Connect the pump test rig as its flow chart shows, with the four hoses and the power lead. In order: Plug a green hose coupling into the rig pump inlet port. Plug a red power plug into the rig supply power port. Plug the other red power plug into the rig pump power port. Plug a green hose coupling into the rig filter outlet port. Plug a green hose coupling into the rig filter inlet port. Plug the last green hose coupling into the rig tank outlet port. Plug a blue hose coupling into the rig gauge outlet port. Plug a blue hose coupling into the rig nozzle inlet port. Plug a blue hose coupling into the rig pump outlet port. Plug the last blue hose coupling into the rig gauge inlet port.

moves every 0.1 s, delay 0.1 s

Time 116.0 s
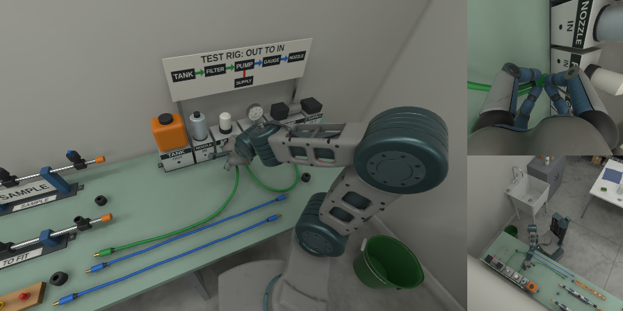C548 R497639378479579557547457577015t500477656i510500651m500511651r478500656e556551300 E496547

R492512514500499500500t500504499i505500503m500505503r507499497
R496507509t500506498i502500501m500502501r509499496
R499503504t500508497i498500499m500498499r512499495
Rt500504498i502500501m500502501r506499497
R500500500r506499497
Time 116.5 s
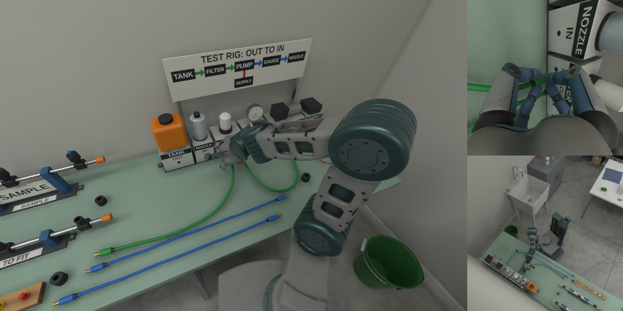C548 R494642382478579557546457578019t500477656i513500652m500514652r478500656e551551303 E496547

Rr507499498
Rr507499498
hold
Rt500504499r508499497
hold
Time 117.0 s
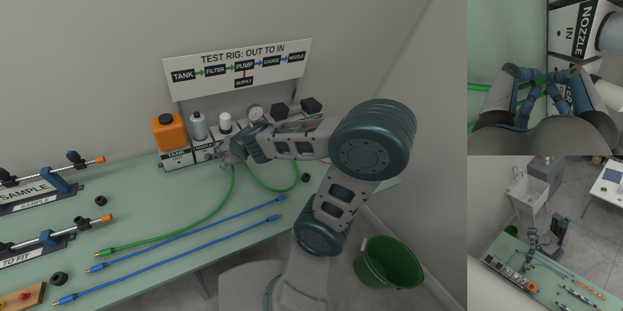C548 R494642382478579557546457578021t500476656i515500653m500517654r477500657e551551303 E496547

hold
hold
hold
R499502503
R497505506499500499500
R495508510
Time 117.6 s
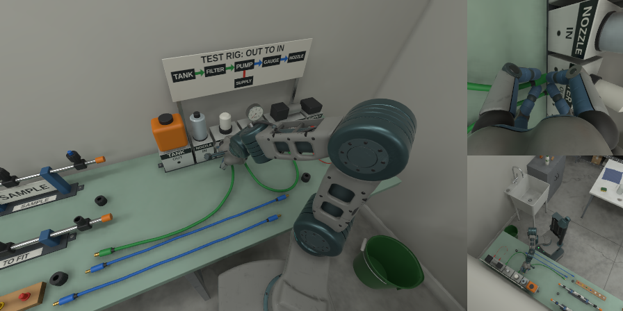C548 R494643383479580556546457578021t500476657i515500653m500517654r477500657e549551305 E496547

R494508511498501499500
R496506510
R497503508
R498500507
R498500504
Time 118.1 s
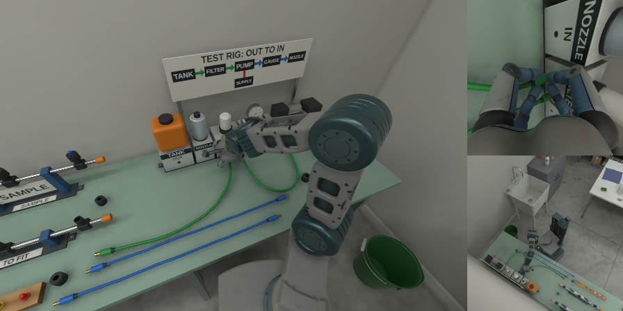C548 R492646388480581555546458578022t500476657i515500653m500517654r477500657e544552309 E496547

R499500502
hold
hold
R501499499505500502500t500506498i498500499m500498499r511499495
R501499499508500504500t500512495i489500494m500489494r520499490
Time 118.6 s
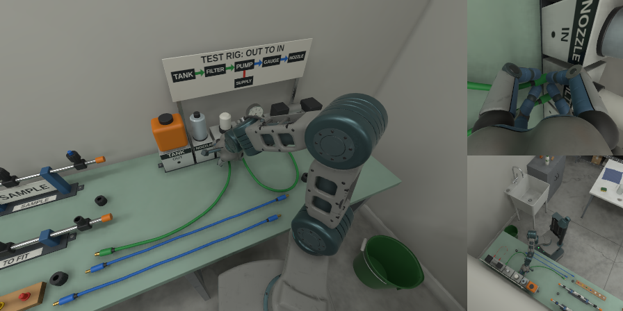C548 R491646389480580556546458578022t500476657i515500653m500517654r477500657e544552309 E496547

R500500500506500503500t500517491i481500489m500481489r528499484
R499500503t500517491i484500490m500484490r527499484
R498500505t500521489i484500489m500483489r531499481
R497499507t500524487i479500485m500478485r537499476
R496499510501500500500t500528484i475500480m500474480r541499470
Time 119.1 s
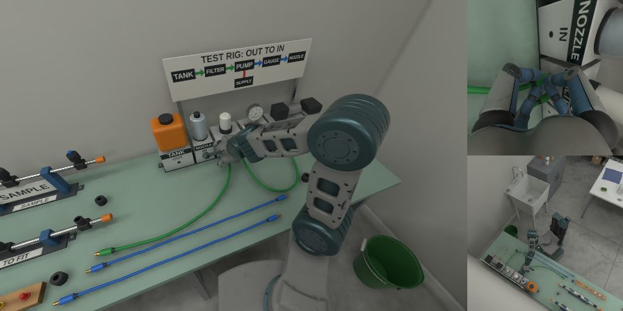C547 R491646389477576561548454575013t500478656i508500650m500510650r479500656e544552309 E496547

R496500511t500531480i471500475m500470475r545499464
R496499510t500534476i467500469m500466469r549499457
R495499512t500537473i464500464m500463464r552499451
R495499513
R494498514
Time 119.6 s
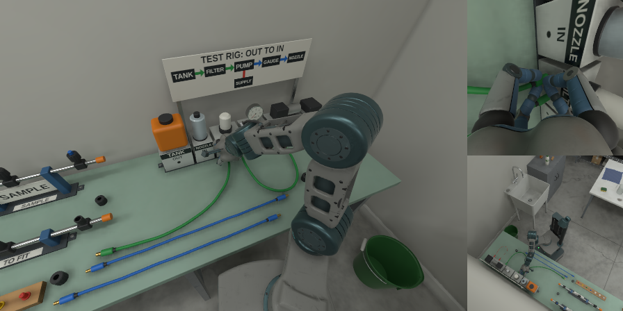C547 R490646392478576561547454575011t500479655i506500649m500509650r479500656e542552312 E496547

hold
hold
R497499508t500535476i467500468m500465467r550500455
R499500505t500530480i472500475m500470474r545500463
R500500503t500526485i477500482m500475481r540500471
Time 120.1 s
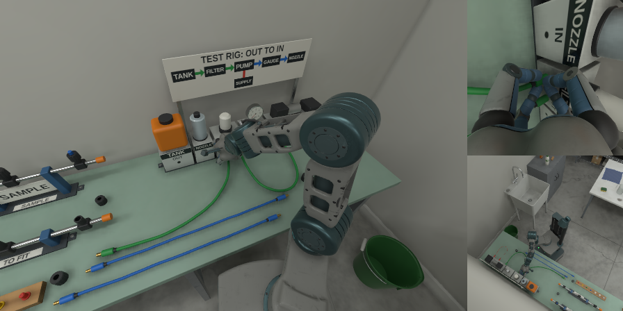C547 R490646392478576561547454575011t500479655i507500649m500509650r479500656e542552311 E496547

R500500501t500521489i483500488m500482487r534500478
R500500501t500516493i490500494m500489493r526500485
R500501501t500511496i497500499m500496498r518500491
R500501500t500505498i505500502m500504502r510500496
Rt500504499i507500503m500506503r507500497
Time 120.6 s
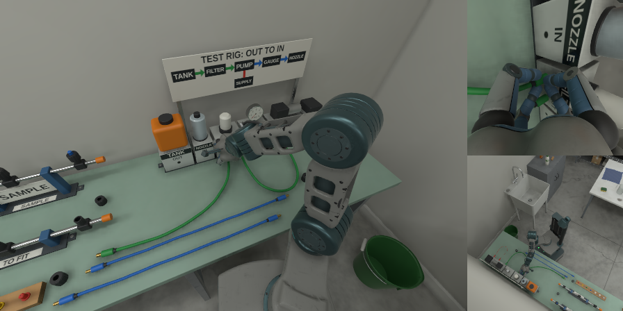C548 R490646392477575562548454575016t500477656i509500651m500512652r478500657e543552310 E496547

R501501498t500503499i507500503m500506503r506500498
R502500496t500502499i504500502m500505502r504500498
R503498493t500501499i500500501m500501500r502500499
R505494489t500500499i499500499m500499499r499500499
R505486485m500498499r499500500
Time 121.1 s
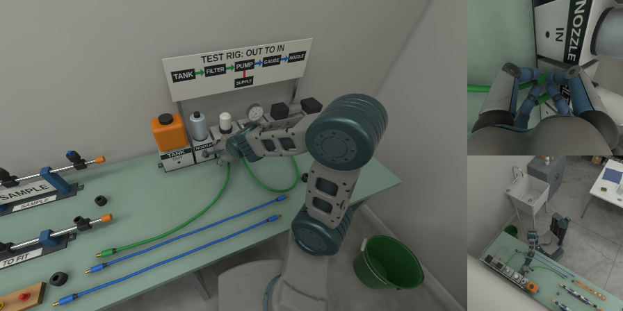C548 R492644388477575562548453574019t500477656i513500653m500514653r477500656e545552308 E496547

R503479481499499499500t500499500i504500500m500503500r497500500
R494476475498495498500t500498501i509500503m500507503r497500501
R484476469497489495500t500497502i511500504m500510504r497500501
R471480464495484492500i509500504m500509504
R462485460494481491500t500498500i507500502m500507502r498500500
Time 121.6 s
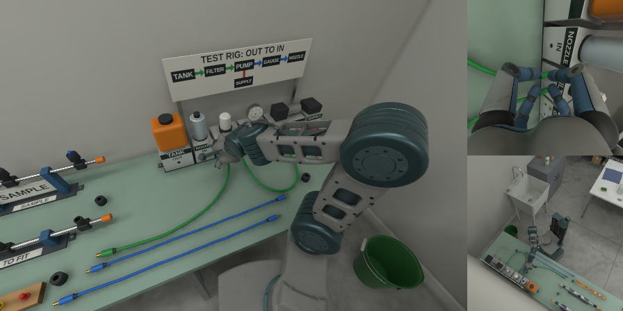C548 R486633374474579555534454582030t500474658i523500656m500523656r474500657e554551300 E496547

R456491457493478490500t500498500i505500501m500505501
R455494456493477489500t500498500i504500501m500504501r498500500
R455497456493476489500
R454499456493476489500t500498500i502500500r498500500
R454500456494477491500t500499500i502500500m500501500
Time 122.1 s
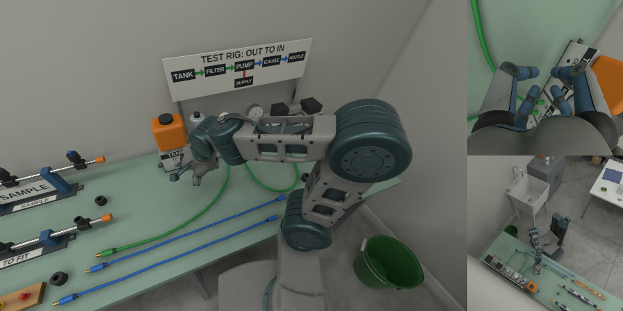C548 R462630351472590533488462592038t500471657i528500657m500528657r472500657e544551303 E496547

R454500455495477494500t500499500i502500500m500502500r498500500
R455500455495476499500t500499500
R456500456496476502500t500498500i502500500m500502500
R457502457496475504500r499500500
R457505457496474505500i502500500m500502500r498500500
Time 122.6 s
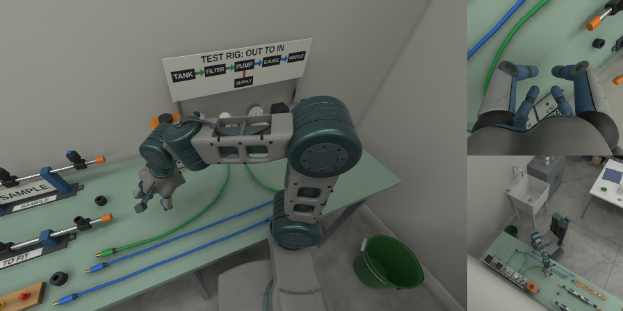C548 R438631326465593513448469580042t500469657i531500657m500531657r470500657e529551305 E496547

R458510459496475505500t500499500i501500500
R459516461496477505500t500499500i501500500
R463524465497479504500
R470527470497481504500
R479521480498486503500
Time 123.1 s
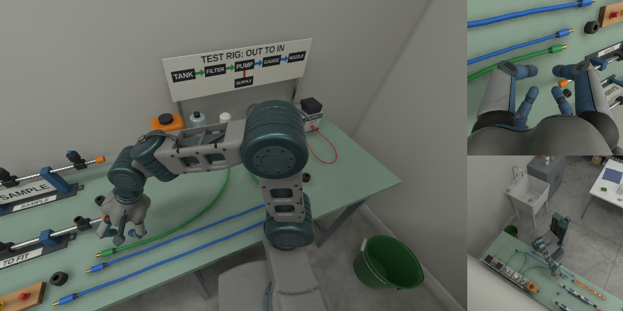C548 R417642305458590490421469552045t500468657i532500658m500532657r468500658e512554306 E496547

R488513489498492502500
R495505495499496502500
hold
hold
hold
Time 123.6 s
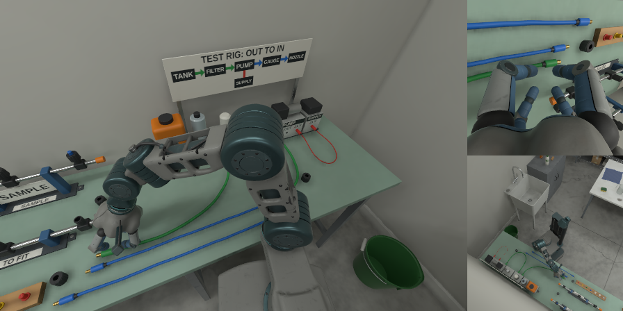C548 R414644303457589486419468548045t500468657i532500658m500532657r468500658e508556307 E496547

hold
R497502498499501503500
R493505494497501507500
R490507490496502512500
R488509488496502515500
R488510490496502513500
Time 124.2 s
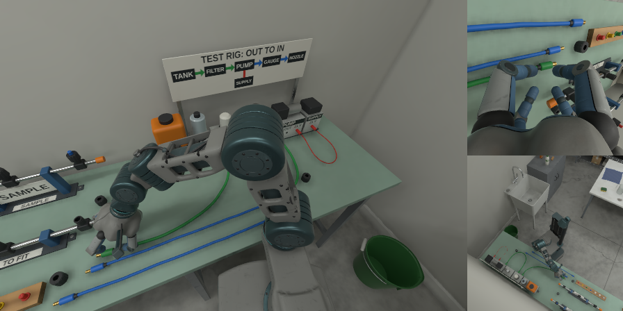C548 R411646299446582484424460551045t500468657i532500657m500532657r468500658e508556307 E496547

R489511492497501510500
R492512495498501506500
R494512496e492507500
R495510498e492506500
R497507499t500505500i495500500m500495500r505500500e495504500
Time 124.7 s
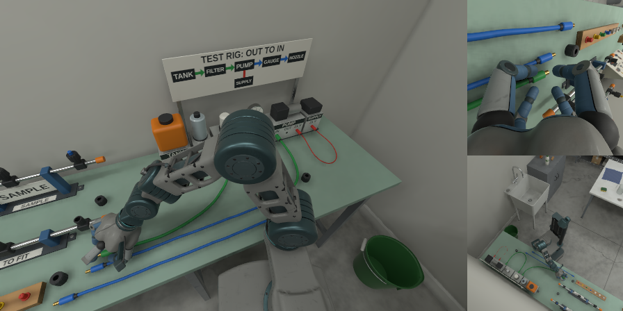C548 R406652296436574482430453554045t500468657i532500657m500532657r468500658e503559307 E496547

R499505500
R501505500t500509500i490500500m500490500r510500500
R502504501t500511500i488500500m500488500r512500500
R502503501t500501500i498500499m500498499r501500500
R502503500t500506498i492500497m500492497r509500497
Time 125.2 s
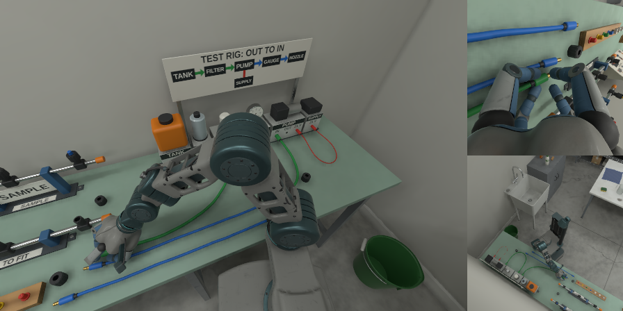C548 R405653296435574482431453554025t500477658i521500658m500521658r477500658e503560307 E496547

Rt500511495i487500494m500487494r516500493
Rt500513495i484500493m500484493r519500492
Ri489500495m500489495r518500492
Rm500495497
Ri495500498
